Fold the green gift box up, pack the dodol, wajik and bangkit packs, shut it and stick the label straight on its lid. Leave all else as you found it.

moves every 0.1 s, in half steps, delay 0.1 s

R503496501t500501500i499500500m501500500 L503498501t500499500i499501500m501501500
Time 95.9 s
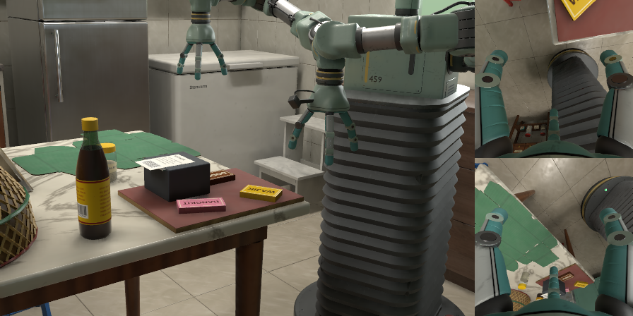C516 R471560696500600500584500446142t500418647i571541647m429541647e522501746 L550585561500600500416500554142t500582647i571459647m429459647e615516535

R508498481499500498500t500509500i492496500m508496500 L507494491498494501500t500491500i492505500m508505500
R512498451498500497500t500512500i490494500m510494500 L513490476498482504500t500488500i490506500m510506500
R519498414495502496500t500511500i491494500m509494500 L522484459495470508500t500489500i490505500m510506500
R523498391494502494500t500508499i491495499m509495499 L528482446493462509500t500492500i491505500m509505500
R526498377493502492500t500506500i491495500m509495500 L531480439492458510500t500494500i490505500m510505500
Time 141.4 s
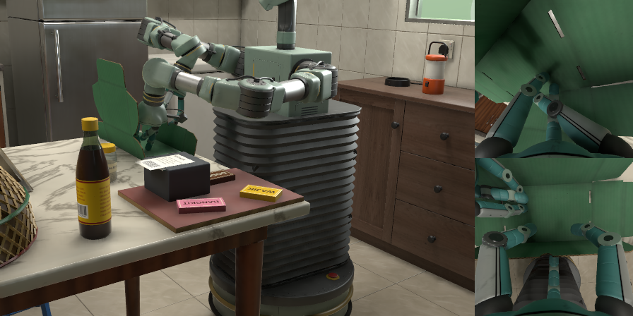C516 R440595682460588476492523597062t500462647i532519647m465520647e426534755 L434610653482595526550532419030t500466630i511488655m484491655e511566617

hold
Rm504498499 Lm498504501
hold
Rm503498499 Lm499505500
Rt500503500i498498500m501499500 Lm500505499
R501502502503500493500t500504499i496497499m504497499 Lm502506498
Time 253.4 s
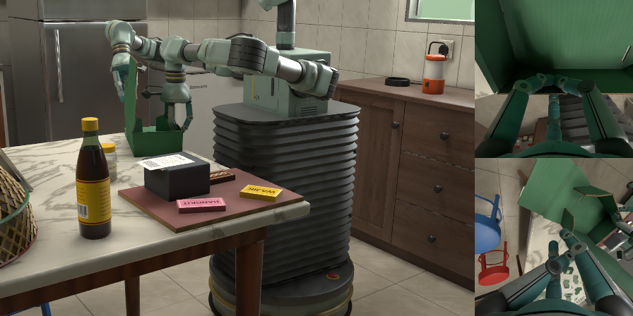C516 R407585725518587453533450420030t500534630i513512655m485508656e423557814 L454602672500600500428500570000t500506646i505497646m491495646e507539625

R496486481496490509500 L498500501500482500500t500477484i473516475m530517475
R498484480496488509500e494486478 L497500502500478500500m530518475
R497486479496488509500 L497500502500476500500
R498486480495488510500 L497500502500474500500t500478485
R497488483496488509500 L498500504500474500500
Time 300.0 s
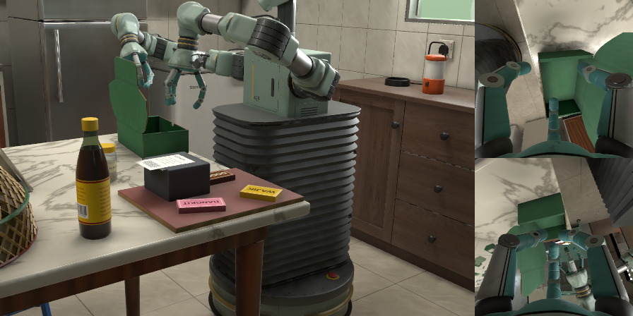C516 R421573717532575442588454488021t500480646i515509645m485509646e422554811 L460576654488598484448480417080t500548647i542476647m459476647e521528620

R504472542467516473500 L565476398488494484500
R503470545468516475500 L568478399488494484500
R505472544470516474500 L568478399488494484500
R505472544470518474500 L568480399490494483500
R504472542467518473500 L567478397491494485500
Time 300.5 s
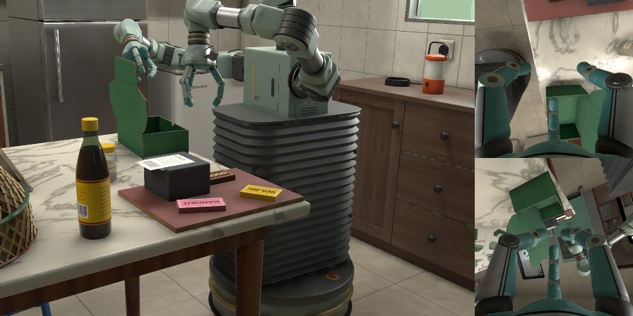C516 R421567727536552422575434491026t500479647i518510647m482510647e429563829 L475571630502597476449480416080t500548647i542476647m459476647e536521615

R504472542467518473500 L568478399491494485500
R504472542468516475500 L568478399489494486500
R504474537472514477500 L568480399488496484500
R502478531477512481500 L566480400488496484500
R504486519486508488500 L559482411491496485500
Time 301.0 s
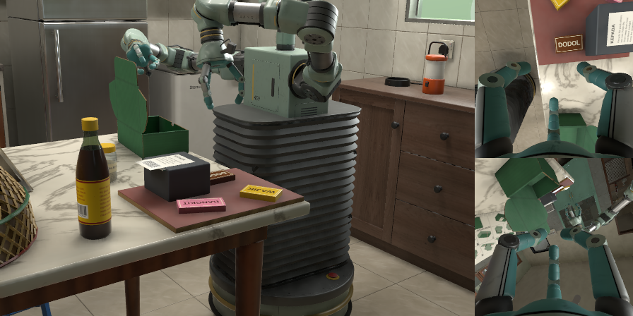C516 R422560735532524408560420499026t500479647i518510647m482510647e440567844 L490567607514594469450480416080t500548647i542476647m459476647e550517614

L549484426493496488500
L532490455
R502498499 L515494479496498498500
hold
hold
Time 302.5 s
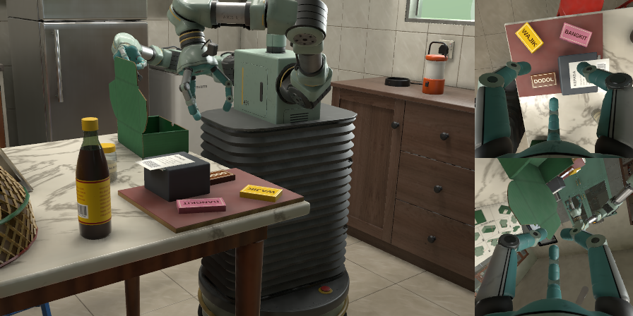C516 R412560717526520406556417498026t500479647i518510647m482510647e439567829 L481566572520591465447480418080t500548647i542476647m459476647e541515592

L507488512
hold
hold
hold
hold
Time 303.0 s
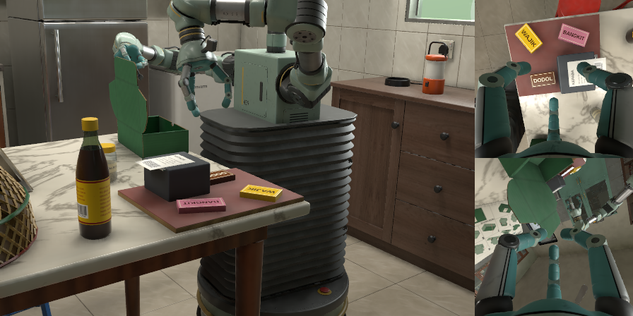C516 R412559719526519405557418499026t500479647i518510647m482510647e439567827 L481564573520591464447479418080t500548647i542476647m459476647e540515589

hold
hold
hold
hold
hold
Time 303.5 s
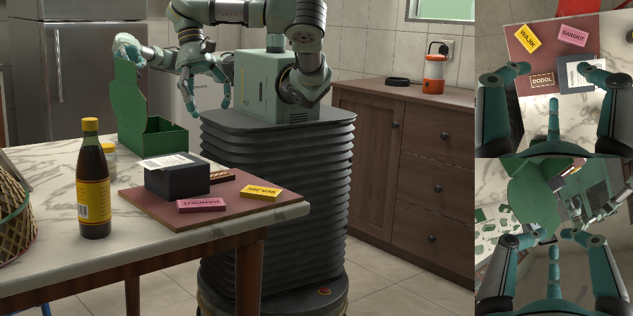C516 R412559719526519405557418499026t500479647i518510647m482510647e439567827 L481564573520591464447479418080t500548647i542476647m459476647e539515589

L508508505505490504500t500499500i499500500m501500500
L513516513508482509500
L520526521513472513500
L522532524515466517500
L524534525516464519500
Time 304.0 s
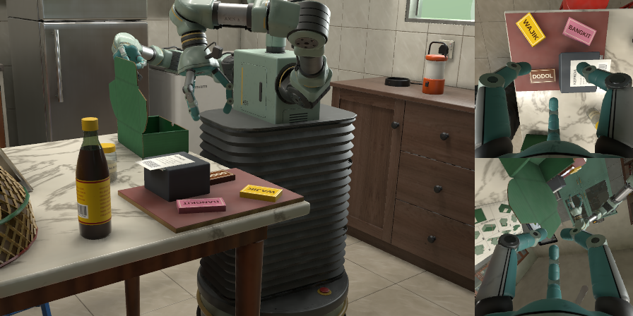C516 R412559718526519405557418499026t500479647i518510647m482510647e439567827 L482568575518594471458481411079t500548647i541476647m459476647e541517587

L524534525516462519500
L523534526517464518500
L523536526517464518500
L523538526517464518500
L524542525515462517500
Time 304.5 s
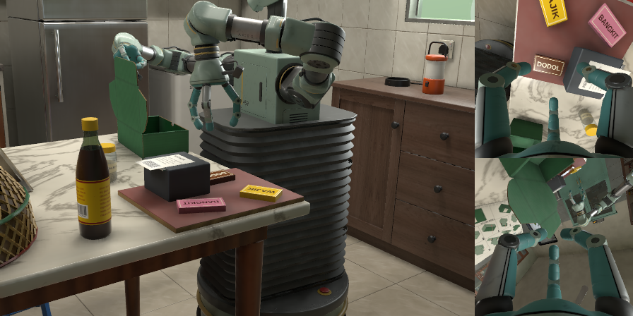C516 R412559718526519405557418499026t500479647i518510647m482510647e439567827 L487576581510599488487489401079t500547647i541476647m459476647e549528581

L523554526515462517500
L523566526515466517500
L516576519512476512500
L510574508
L504552502
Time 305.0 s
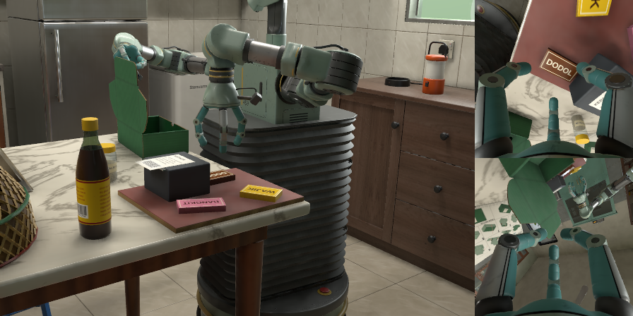C516 R412559718526519405557418499026t500479647i518510647m482510647e439567827 L491590587501600500513499401079t500547647i541476647m459476647e558543576

hold
hold
hold
L500518500
L500538500
L500552500
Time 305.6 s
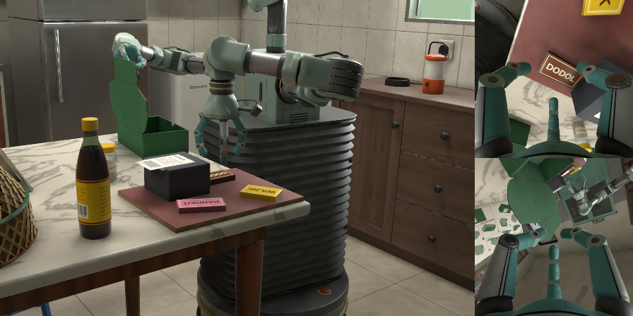C516 R412559718526519405557418499026t500479647i518510647m482510647e439567827 L491596587500600500513500401079t500547647i541476647m459476647e559547575

L502548499
L502542499
L503536501
L501524502
hold
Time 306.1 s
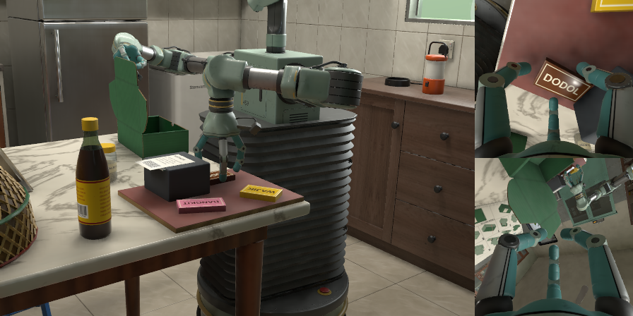C516 R412559718526519405557418499026t500479647i518510647m482510647e439567827 L491607587501600500513500401079t500547647i541476647m459476647e560552574

hold
Lt500496500i496502500m503503500
Lt500488500i490506500m510506500
Lt500488500i490506500m510506500
Lt500487500i489506500m511506500
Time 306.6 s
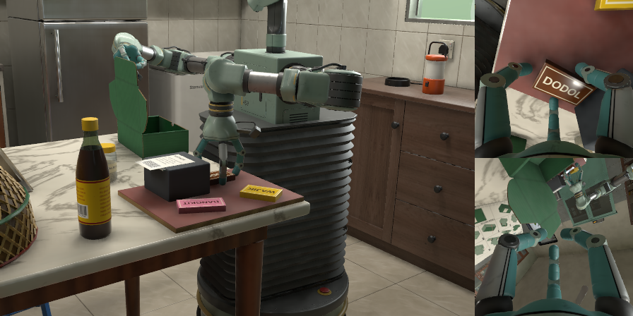C516 R412559718526519405557418499026t500479647i518510647m482510647e439567827 L491609587500600500513500401072t500543647i538478647m462478647e560553574

Lt500498499i498501499m502501499
Lt500496498i496502498m505504498
Lt500493497i492505497m509507496
Lt500491497i491506497m511508496
Li492505498m510508497
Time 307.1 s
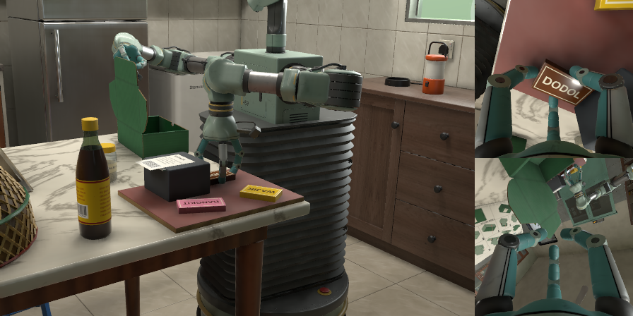C516 R412559718526519405557418499026t500479647i518510647m482510647e439567827 L491609587500600500513500401056t500536646i530482646m468481646e560553574

Li492504498
Lt500492498
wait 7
L503494501m509509497
L504474502
L505448504
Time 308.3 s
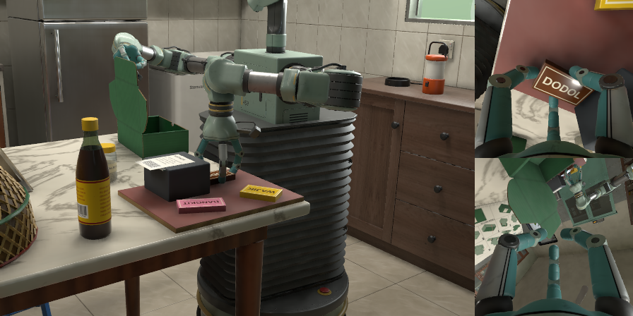C516 R412559718526519405557418499026t500479647i518510647m482510647e439567827 L491608587501600500513500401055t500536646i529483646m468481646e560553574

L505416504
L508398505
L509394507
L509406507e497452511
L507438503
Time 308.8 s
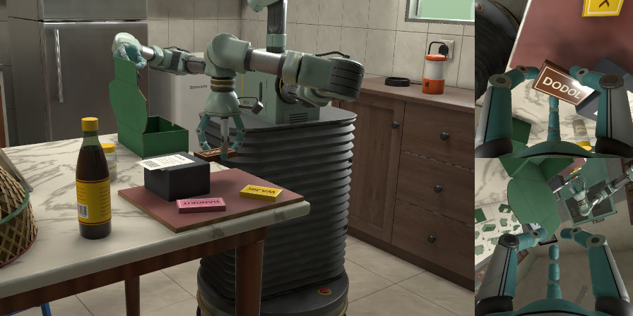C516 R412559718526519405557418499026t500479647i518510647m482510647e439567827 L492592588500600500513500401055t500536646i529483646m468482646e560546575

L504470502500500500500
L503492501
hold
hold
L486496520500510500500
L469496542500522500500
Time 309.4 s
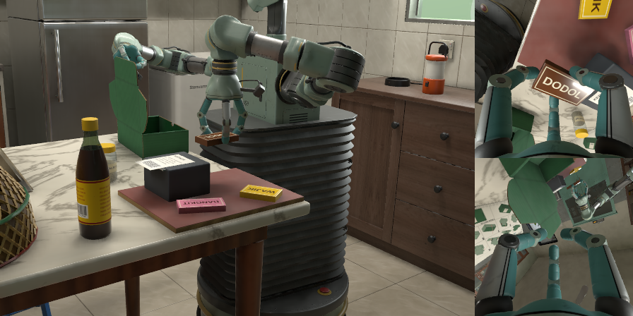C516 R412559718526519405557418499026t500479647i518510647m482510647e439567827 L492584588500600500513500401055t500536646i529483646m468482646e560541576

L453494565500534500500
L445494575500540500500
L442494582500542500500
L440494583501544502500
L441494584501544502500
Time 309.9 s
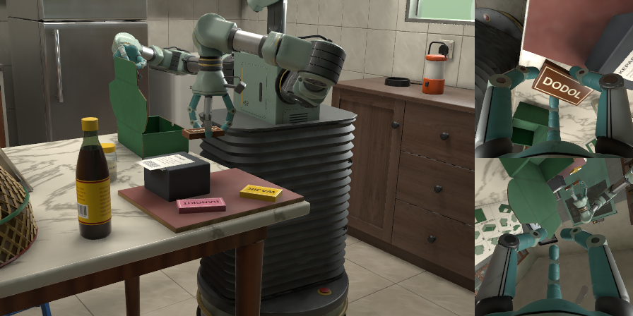C516 R412559718526519405557418499026t500479647i518510647m482510647e439567827 L482583601501600500489500401055t500536646i529483646m468482646e547537577

L443492583501544502500
L442492582501542502500i494504498
L441494584501542502500
L440496587501542502500
L440498594500544500500
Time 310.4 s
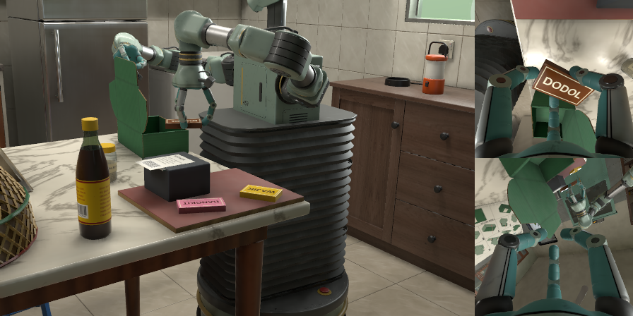C516 R412559718526519405557418499026t500479647i518510647m482510647e439567827 L468582620500600500456500410055t500536646i529483646m468482646e527533583

L439500600500542500500
L439504604500540500500
L441506608501538502500
L444508608501536502500
L445510610501536502500
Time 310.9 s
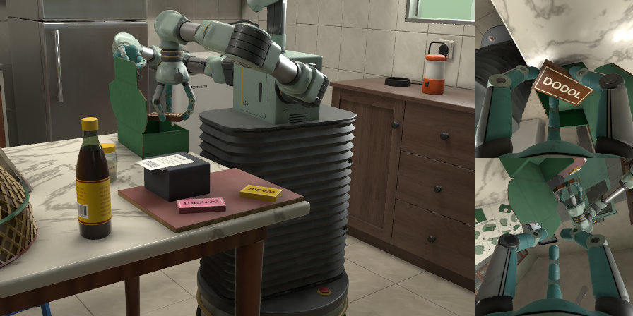C516 R412559719526519405557418499026t500479647i518510647m482510647e439567827 L454583643501600499430500429055t500536646i529483646m468482646e505530595

L445512607501534502500
L453524596501530502500
L460538577501524502500
L477558547501516502500t500491498i495504499m510509497
L490574522
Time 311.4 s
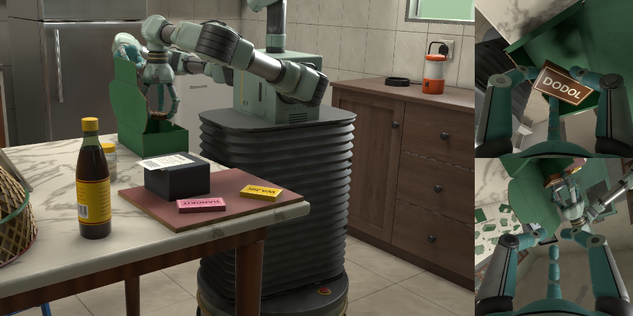C516 R412559719526519405557418499026t500479647i518510647m482510647e439567827 L442588666501600499414500448055t500536646i529483646m468482646e486532611

L502580503
L503578498
L503560498
L502542499
L502528499
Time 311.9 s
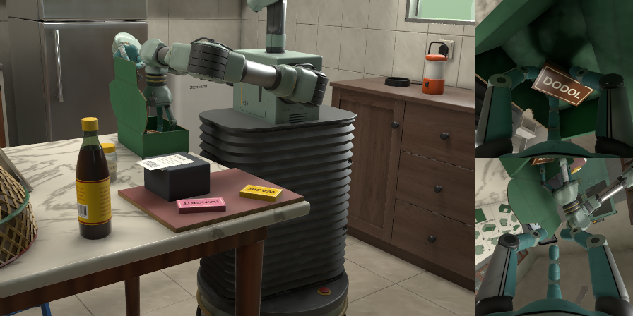C516 R412559718526519405557418499026t500479647i518510647m482510647e439567827 L441605669500600500413500452055t500536646i530483646m468482646e482543611

L503524498
L504514500
L504506500
hold
hold
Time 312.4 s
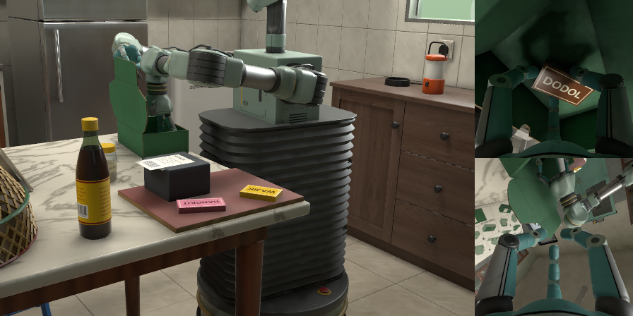C516 R412559718526519405557418499026t500479647i518510647m482510647e439567827 L441610669500600500413500451055t500536646i530483646m468482646e481546611

Lt500495499i497502499m505505499
Lt500501500i499500500m501500500
Lt500502500i501499500m499499500
Lt500503500i503498500m498499500
Lt500503500i504498500m497498500
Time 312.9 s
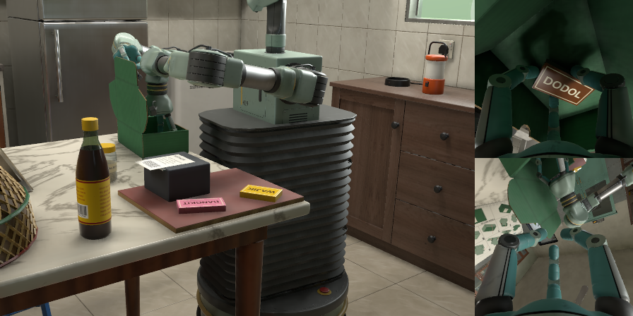C516 R412559718526519405557418499026t500479647i518510647m482510647e439567827 L441611669500600500413500451059t500538647i530483646m467481646e481546611

Lt500505500i506496500m495498500
L502498499i505497500m496498500
Lm498499500
Li502499500
hold
hold
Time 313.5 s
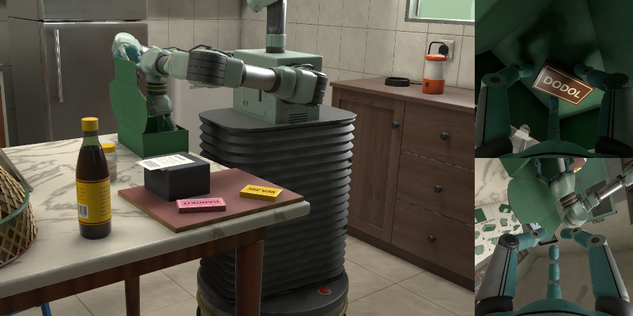C516 R412559718526519405557418499026t500479647i518510647m482510647e439567827 L441611669500600500413500451070t500543647i537479646m463479646e481546611

hold
L502480499
L502452499
L502422499
L503404501
L508400493500498500500t500508500i508495500m493495500
L516404481500496500500t500510500i510494500m491494500
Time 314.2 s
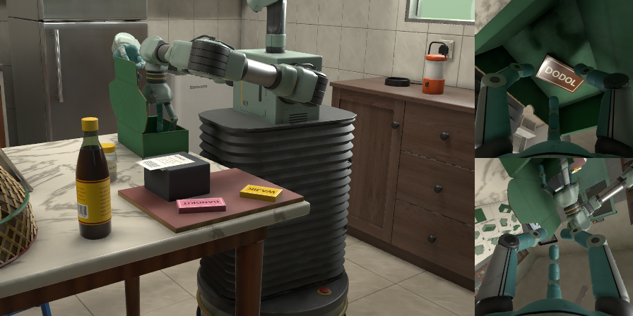C516 R412559718526519405557418499026t500479647i518510647m482510647e439567827 L441600668500600500413500451070t500543647i537479646m463479646e483539612

L534424456500492500500t500509500
L554450426500486500500
L568472403500482500500m498499500
L575484392500480500500
L576486394500480500500
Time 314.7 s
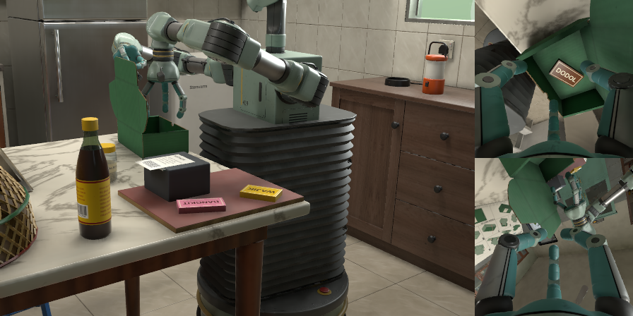C516 R412559719526519405557418499026t500479647i518510647m482510647e439567827 L448585657499600500417500445091t500553647i546473646m454473646e495530603

L576488394499480498500
L576488396499480498500
L576492394499480498500
L576494394500480500500
L578496393500480500500
